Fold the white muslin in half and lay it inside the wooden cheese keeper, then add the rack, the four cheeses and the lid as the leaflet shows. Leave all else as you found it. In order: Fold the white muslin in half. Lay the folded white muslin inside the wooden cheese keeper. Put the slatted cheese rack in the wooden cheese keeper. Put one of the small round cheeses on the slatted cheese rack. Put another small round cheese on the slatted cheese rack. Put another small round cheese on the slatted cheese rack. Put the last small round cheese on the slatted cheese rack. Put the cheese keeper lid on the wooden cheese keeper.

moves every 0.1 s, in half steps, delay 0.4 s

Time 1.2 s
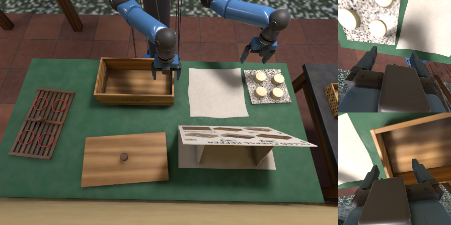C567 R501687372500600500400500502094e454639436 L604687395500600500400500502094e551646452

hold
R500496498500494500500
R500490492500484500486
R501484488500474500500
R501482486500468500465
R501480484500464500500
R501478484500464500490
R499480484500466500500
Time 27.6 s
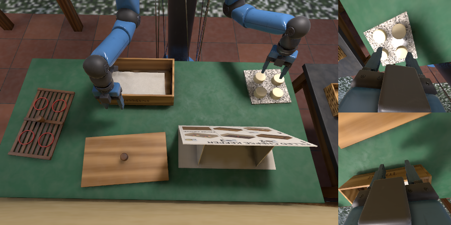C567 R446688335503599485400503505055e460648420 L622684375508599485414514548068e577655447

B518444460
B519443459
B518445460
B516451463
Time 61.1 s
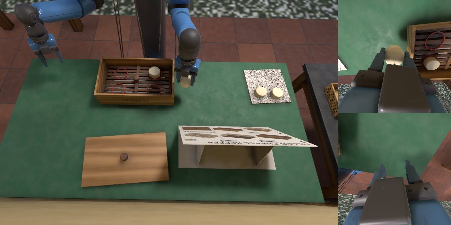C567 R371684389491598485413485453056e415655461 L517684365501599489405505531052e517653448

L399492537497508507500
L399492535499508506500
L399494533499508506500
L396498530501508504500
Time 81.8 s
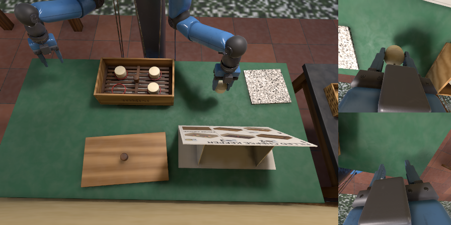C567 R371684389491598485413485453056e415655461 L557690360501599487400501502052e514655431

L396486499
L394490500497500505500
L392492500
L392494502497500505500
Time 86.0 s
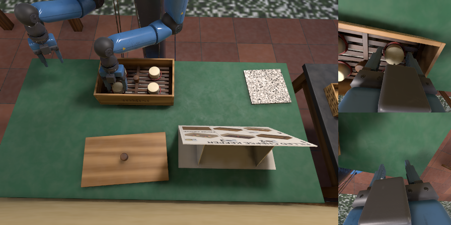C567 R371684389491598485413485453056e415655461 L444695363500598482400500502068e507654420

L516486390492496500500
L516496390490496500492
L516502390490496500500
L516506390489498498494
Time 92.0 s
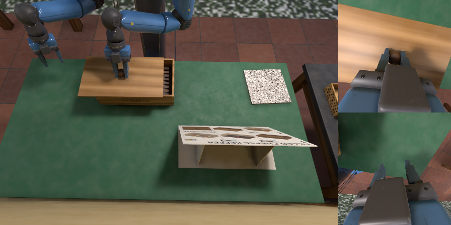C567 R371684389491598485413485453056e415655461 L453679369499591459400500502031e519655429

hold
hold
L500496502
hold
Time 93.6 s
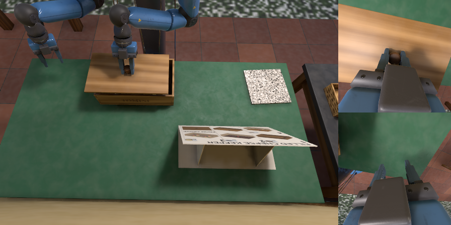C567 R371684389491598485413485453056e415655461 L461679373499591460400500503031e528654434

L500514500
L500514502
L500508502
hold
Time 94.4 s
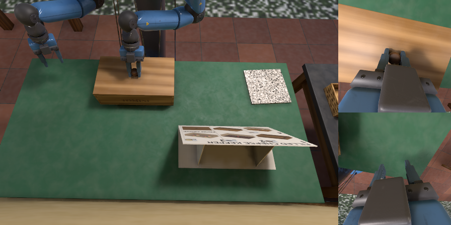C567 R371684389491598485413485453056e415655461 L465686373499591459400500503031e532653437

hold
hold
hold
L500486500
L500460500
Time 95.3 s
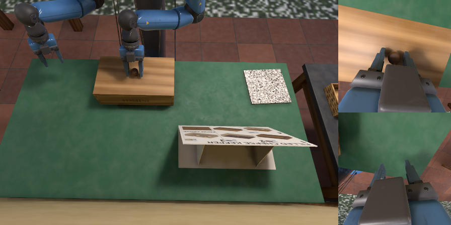C567 R371684389491598485413485453056e415655461 L465682373499591459400500503051e531653436

L493418465478500501500
L493436467478500501500
L493458477484498499500
L498480490492498500500
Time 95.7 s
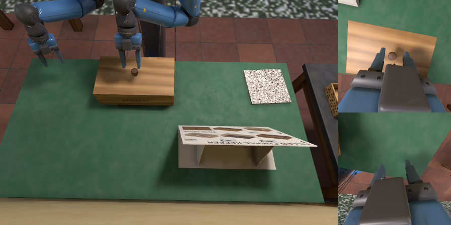C567 R371684389491598485413485453056e415655461 L464663370499587451400500503061e524655432

hold
hold
hold
hold
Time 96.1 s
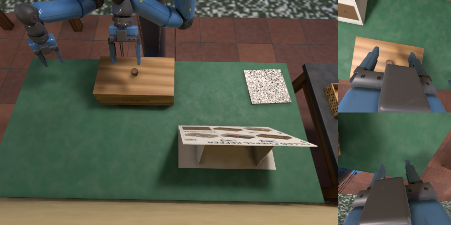C567 R371684389491598485413485453056e415655461 L463653365499581441400500502084e519655429

hold
hold
L498502498
hold
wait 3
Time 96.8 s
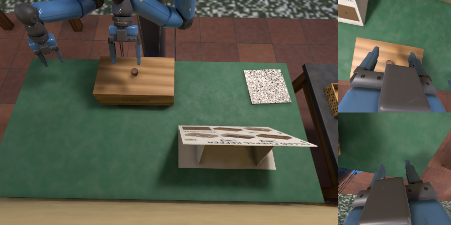C567 R371684389491598485413485453056e415655461 L463653365499581441400500502084e519655429

hold
hold
hold
hold
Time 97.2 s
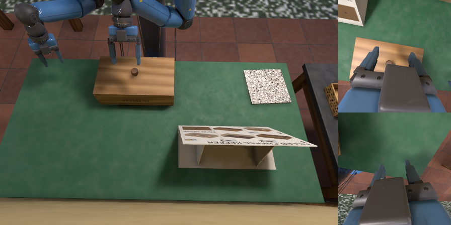C567 R371684389491598485413485453056e415655461 L463653365499581441400500502084e519655429

hold
hold
hold
hold
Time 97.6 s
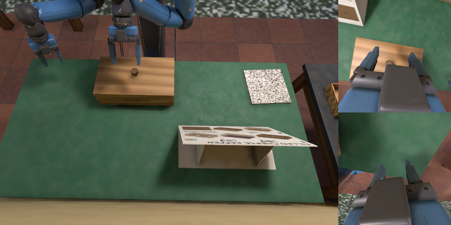C567 R371684389491598485413485453056e415655461 L463653365499581441400500502084e519655429

done
